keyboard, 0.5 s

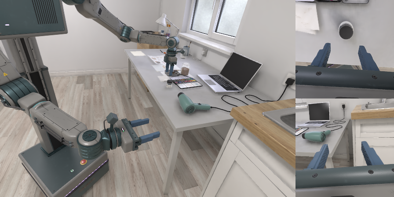R 33 378 421, 88 5 46, 46 0 -89, 68. L 178 407 1057, 0 100 0, 28 0 -96, 58. Camera 528, 3 52 85, 100 -6 0

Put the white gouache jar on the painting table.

L> a4 r8 s1
